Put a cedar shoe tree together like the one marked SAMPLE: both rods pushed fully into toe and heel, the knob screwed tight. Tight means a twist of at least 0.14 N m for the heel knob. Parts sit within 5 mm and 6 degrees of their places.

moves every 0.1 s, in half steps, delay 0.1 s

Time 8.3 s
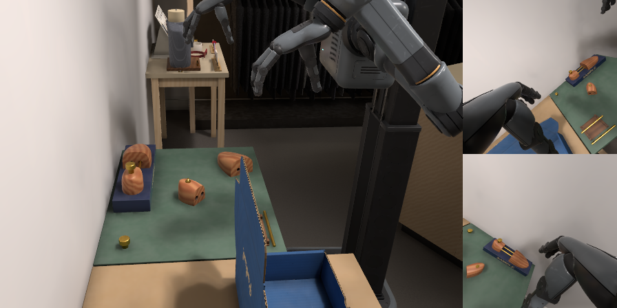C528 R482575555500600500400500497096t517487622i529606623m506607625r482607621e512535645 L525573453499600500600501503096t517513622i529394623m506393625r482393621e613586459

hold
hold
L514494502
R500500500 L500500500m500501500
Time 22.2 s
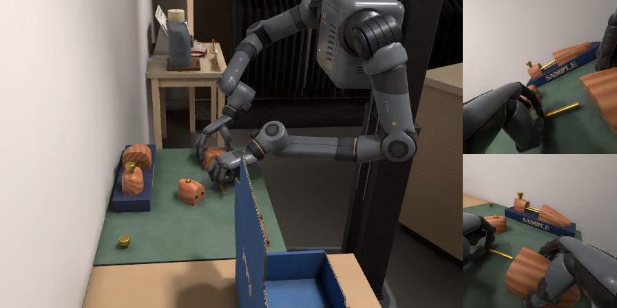C528 R489672567508591458401501483078t518500624i528594625m506594625r483593621e528596673 L491675528463593493583536542000t517465607i524447609m506456565r487458558e615632515

Rt500513501 L496496513504506499500
L495496517506508500500
L495496515506506502500
L497496510
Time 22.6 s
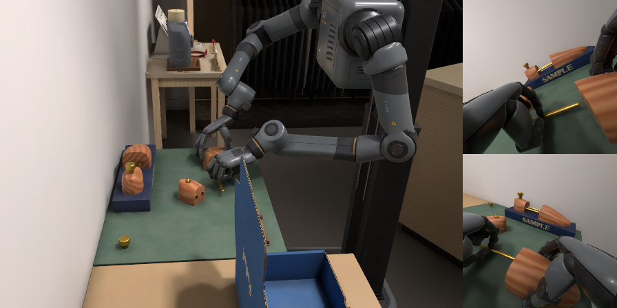C528 R489672567508591458401501483078t518500624i528594625m506594625r483593621e528596673 L491674531463593498585535540000t517465607i524447609m506456565r487458558e614632515

L497498503502502501500
hold
L500500500
hold
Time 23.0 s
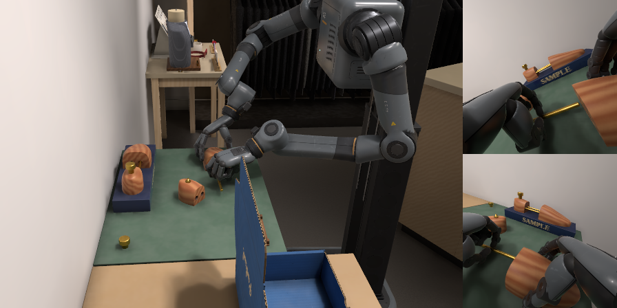C528 R489672567508591458401501484078t517500624i528594625m506594625r483593621e528596673 L490674532462593500585535539000t517465607i524447609m506456565r487458558e614632514

hold
L499500502
L500500506
L499498510
L498498512
Rt499513500i500494500 L495500515e490504497
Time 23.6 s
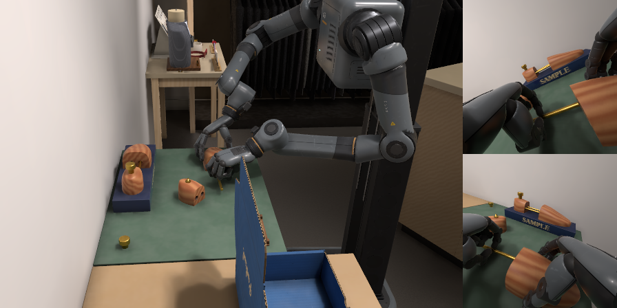C528 R489672567508591458401501484078t517500624i528594625m506594625r483593621e528596673 L490674533463593500585534540000t517465607i524447609m506456565r487458558e614632515

L496500520e486504490
L498500522e486504492
R500500500 L497498524e485504495
L495500524e487504500
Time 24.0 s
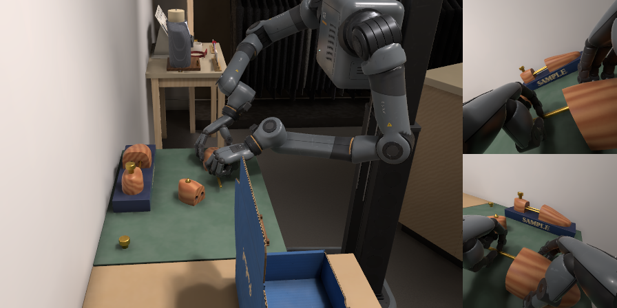C528 R489672567508591459401501484078t517500624i528594625m506595625r483593621e528596673 L489674537462593500585535540000t517465607i524447609m506456565r487458558e612633514

L496500520
L498500514
L500500508
L499500504
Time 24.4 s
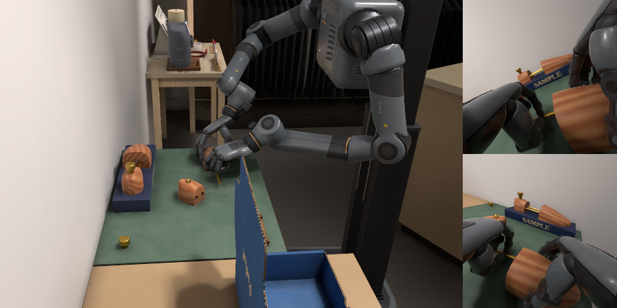C528 R489672567508591458401501484078t516500623i528594625m506595625r483593621e528596673 L489674542463593500585535540000t517465607i524447609m506456565r487458558e609634515

hold
Rt501513501r500497501 L499500502
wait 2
Rr500498500 Lt501498500i500502499
Lt501500500i500501500
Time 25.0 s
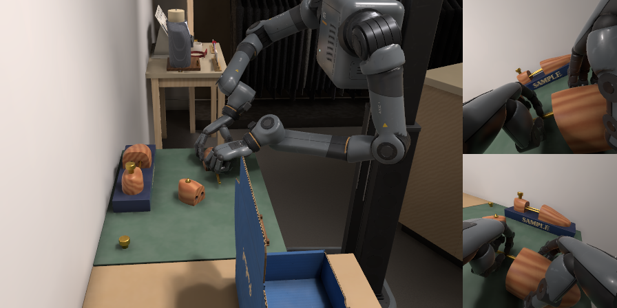C528 R489672567508591459401501484078t516500623i528594625m506595625r483593621e528596673 L489674542462593500585535540000t517465607i524447609m506456565r487458558e609634515

R501500498500500500500 Lt500501500i500499500
Lt500502500i500498500
L500500500t500503500i500497500
Lt500503500i500497500
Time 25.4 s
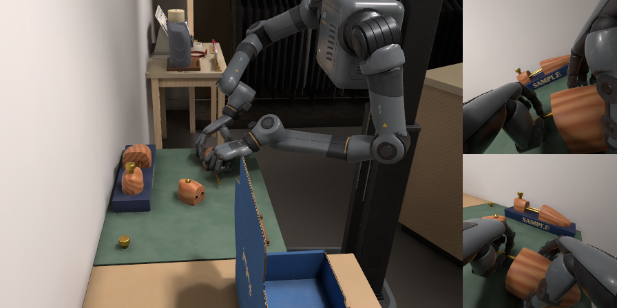C528 R489672567508591459401501484078t516500623i528594625m506595625r483593621e528596672 L488674542462593500585535539000t517466607i525446609m506456565r487458558e609634516

Rt502513501 Lt500506500i501492500m500500504r500501504
Lt500503500m500500506r500501505
Lm500501507r500501506
Li500498500m500500506r500501505
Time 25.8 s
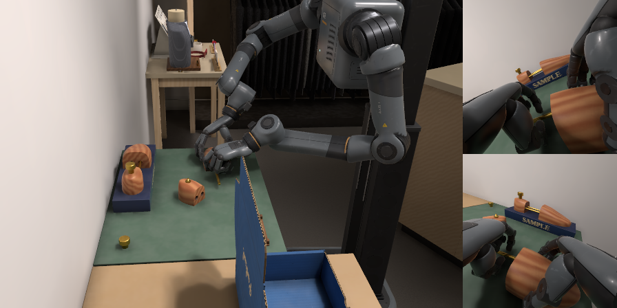C528 R489672567508591459401501484078t517499624i528594625m506594625r483593621e528596672 L488674542463593500585535539007t517471607i525439609m506456568r487459561e609634516

L501496498
L504490495r500500502
L507484483m500500501
L509480469
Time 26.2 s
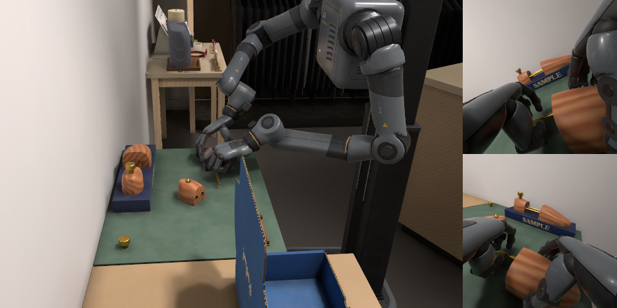C528 R489672567508591459401501484078t517499624i528594625m506594625r483593621e528596672 L489673542463593500585534540007t517471607i525437609m506456574r487460566e610634515

L514476454498502499500
L520474439499504498500
L527476429497506495500
L532480426496510493500e532468434
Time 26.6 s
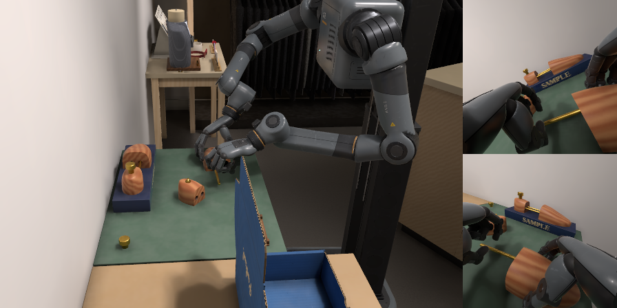C528 R489672567508591459401501484078t517500624i528594625m506594625r483593621e528596672 L492668532463593500586534538007t517471607i525437609m506456575r487460566e614631510

L531484432496512493500e527462431
L526486439496510493500e525462438
L525488445496508493500e522464448
L523490452497506495500e519466456
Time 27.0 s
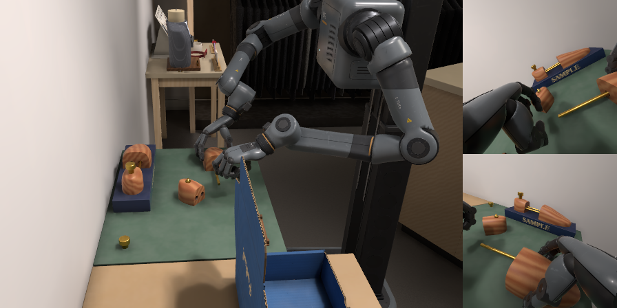C528 R489672567508591459401501484078t517500624i528594625m506594625r483593621e528596672 L498664518468595500590530530007t517471607i525437609m506456575r487460566e621624496

L515492469499504498500e513474470
L506496485e506488487
Le501498498
hold
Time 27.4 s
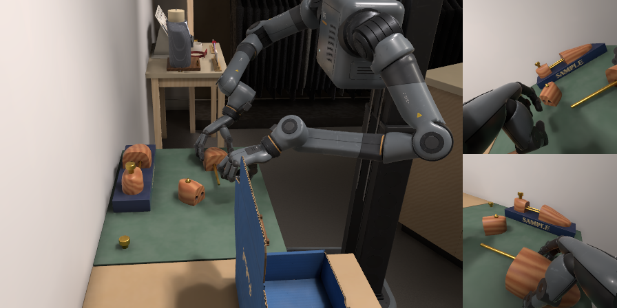C528 R489672567508591459401501484078t517500624i528594625m506594625r483593621e528596672 L502663510470596500592529527007t517471607i525437609m506456575r487460566e624618489

hold
hold
hold
Lt500503505i500495506m500500505
Lt500514513i501482515m500498521
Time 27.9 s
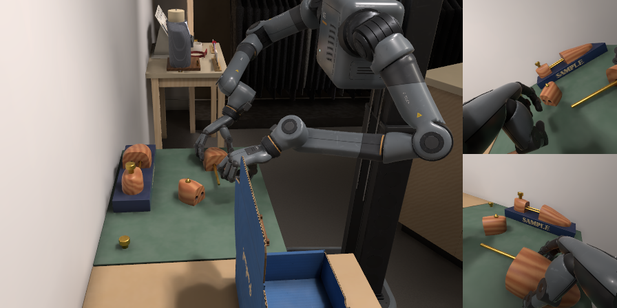C528 R489672567508591459401501484078t517500624i528594625m506594625r483593621e528596672 L502663510471596500592528527008t517471607i525437609m506456575r487460566e624618489

Lt500529516i503467515m500477541
Lt500534510i503468507m500445542
Lt501526502i502477499m500447526
Lm500464508
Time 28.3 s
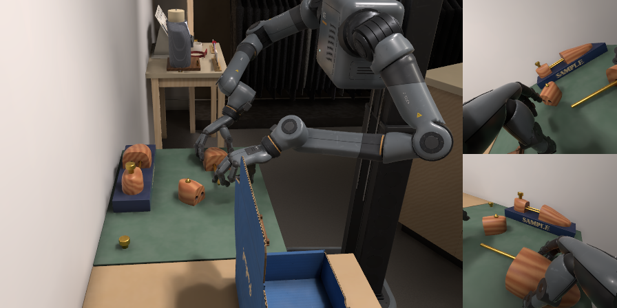C528 R489672567508591459401501484078t517500624i528594625m506594625r483593621e528596672 L502663510471596500592528527076t516503624i528401625m506420623r487460566e624618489

Lt500506498m500482500
hold
hold
L507500475499504498500t500490501i500504501m500505499
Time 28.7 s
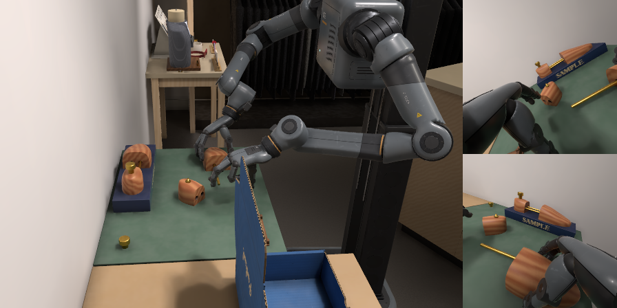C528 R489672567508591459401501484078t517500624i528594625m506594625r483593621e528596672 L502663510471596500592529527096t517512622i529394623m506394625r487460566e624618489

Rt500513501i500493501 L515498448497506495500t500484502i499509502m500511500
L518498441497508495500t500483501i499511501m500512500
L517500444499508496500t500486500i499512500m500512500
L516500446499506496500t500487500i499510499m500512500
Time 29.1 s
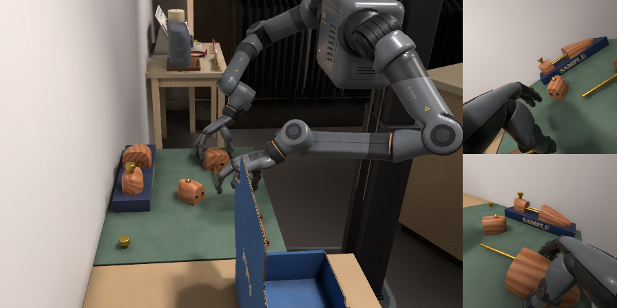C528 R489672567508591459401501484078t517500624i528594625m506594625r483593621e528596672 L505662500473596499594526521074t517496624i528405625m506405625r487460566e626612483

L516498446497504497500t500486500i499510500m500512500
L516498446497506497500t500485500i499512500m500512500
L516498446497506495500t500489500i499512500m500512500
L516500446497506495500t500491500i499511500m500512500e504448466
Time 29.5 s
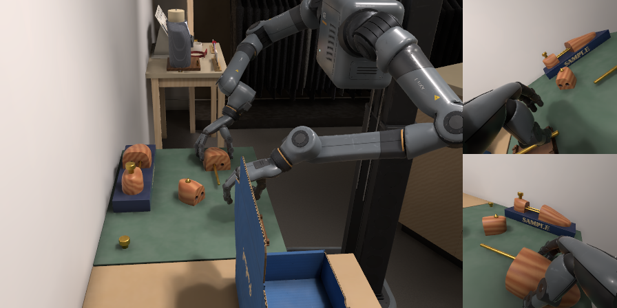C528 R489672567508591459401501484078t517500624i528594625m506595625r483593621e528596672 L508662489476597499596524517042t517479624i527419625m506420625r487460566e628603476

L516500446497506495500t500492500i499512500m500512500
L515500450497504497500i499512500m500512500
L514502454497504497500t500498500i499506500m500505500
L513506462499504498500t500498500i500505500m500504500
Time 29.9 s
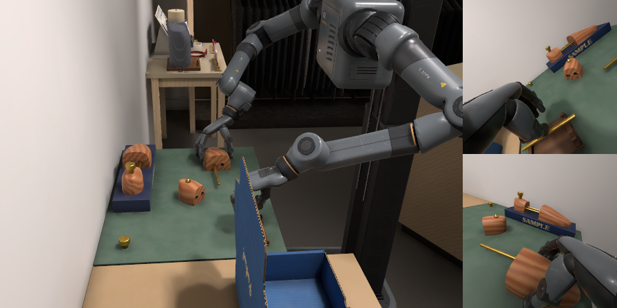C528 R489672567508591459401501484078t517500624i528594625m506594625r483593621e528596672 L511662478479598498597521513019t517470624i525434625m506435625r487460566e629592470

L510510467499504498500t500497499i500502499m500502499
L506514479t500499500i500503500m500502500
L504516487t500498499i500502499m500502499
L502512494t500494498i500504499m500504499r500500498
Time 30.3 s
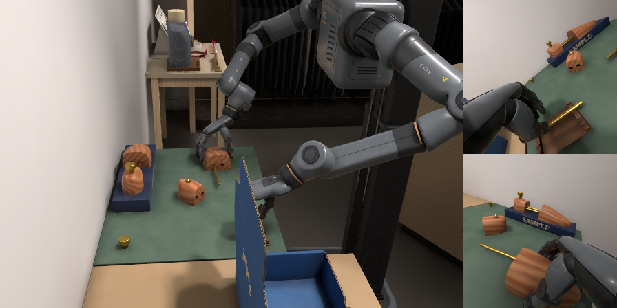C528 R489672567508591459401501484078t517500624i528594625m506594625r483593621e528596672 L513665472480598498598520510014t517468623i525437625m506438624r487460566e628588467

Lt500500501i500500501m500499500r500500501
L500500500t500502501i500499501m500499501r500500501
L500500500m500498501
hold
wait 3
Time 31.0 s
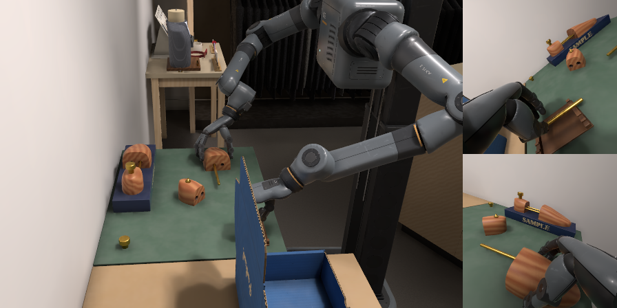C528 R489672567508591459401501484078t517500624i528594625m506594625r483593621e528596672 L513666471480598498598520510014t517468623i525438625m506438625r487460567e628589468

hold
L499500502
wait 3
L499510502501502498500
L499520504502502499500
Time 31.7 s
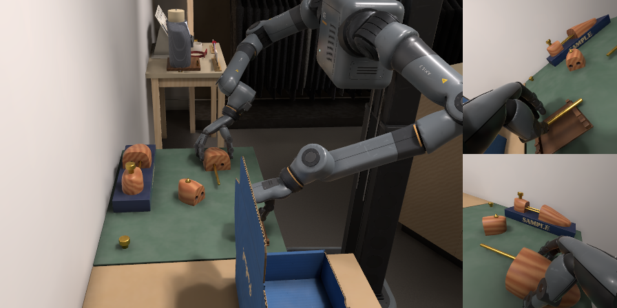C528 R489672567508591459401501484078t517500624i528594625m506594625r483593621e528596672 L513666471480598498598520510014t517468623i525438625m506438625r487460567e628589468

L498524501
L500524500
L500520500
L500516500
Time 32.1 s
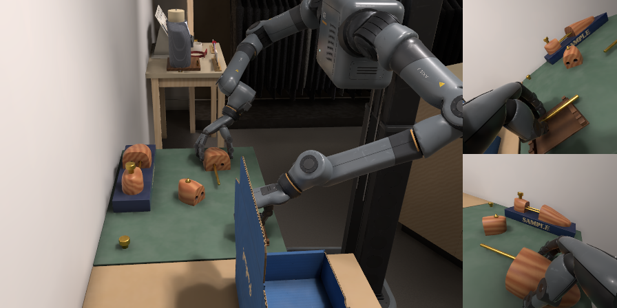C528 R489672567508591459401501484078t517500624i528594625m506594625r483593621e528596672 L513671472481598499598519509014t517468623i525438625m506438625r487460567e627592469

hold
L502506501
hold
R500500500
R499500502 Lt500498501i500504500m500503500
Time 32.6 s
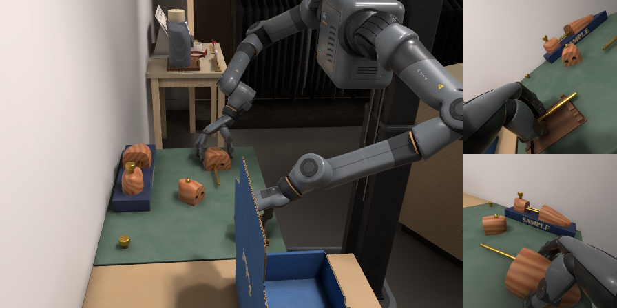C528 R489672567508591459401501484078t517500624i528594625m506594625r483593621e528596672 L513672472481598499598519509013t517468623i525438625m506438625r487460567e627594469

L500502500t500496501i499506500m500505500
Lt500495500i499506500m500505500
L498502499t500494500i499507500m500505500
Lt500498500i500502500m500506500
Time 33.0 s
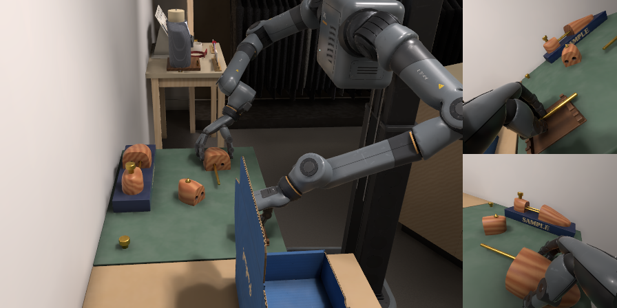C528 R489672567508591459401501484078t517500624i528594625m506594625r483593621e528596673 L513672472481598499598519509006t516465624i524443625m506442625r487460567e627593469

Lt501496499i500503499m500501499
L501502498t501490497i500505498m500503498r500500498
Lt502485495i499507497m500504497r500500497
L500500500t502485495i499508497m500506497r500500497
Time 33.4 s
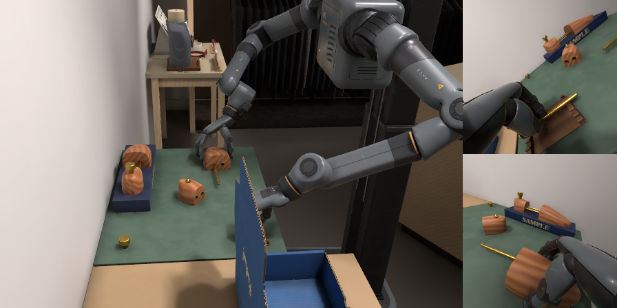C528 R489672567508591459401501484078t517500624i528594625m506594625r483593621e528596673 L513672472481598499598519509004t516464624i524444625m506444625r487460567e627593469

L500492500r500500497
L499482502r500500497
R501500498 L497470510r500500497
L496466522
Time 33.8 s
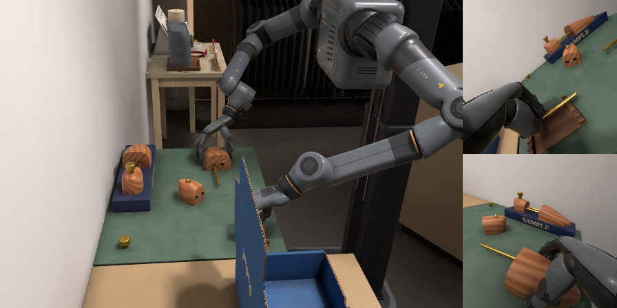C528 R489672567508591459401501484078t517499624i528594625m506594625r483593621e528596673 L513671472481598499598519509002t516463624i524444625m506444625r487460562e627592469

R500500500 L487476550499498502500r500500497
L480488580499496504500e499548525
L476498595498496506500e494566536
L474502603498496506500r500499498
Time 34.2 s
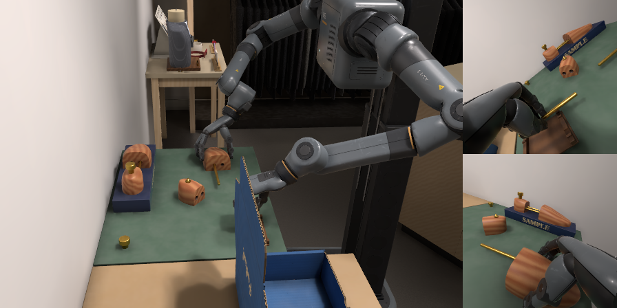C528 R489672567508591459401501484078t517500624i528594625m506594625r483593621e528596673 L511666482480598498597520511002t516463624i524444625m506444625r487460559e628595471

L473504605501496504500
L475504605501496504500
L476506601499496504500r500499499
L475506597499498504500e469560554
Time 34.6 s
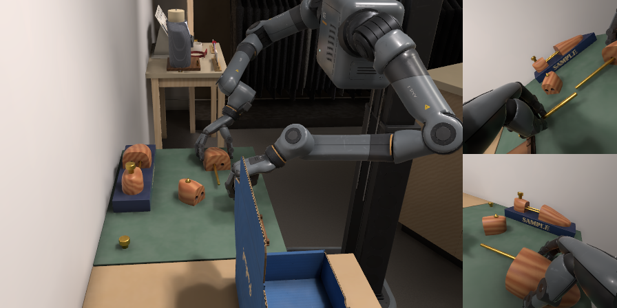C528 R489672567508591459401501484078t517500624i528594625m506594625r483593621e528596673 L505666504476597497596524514002t516463624i524444625m506444625r487459557e624612482

L478506587501498504500e471548548
L482510574e476540547
L488518553501498502500e482528539
L493524531
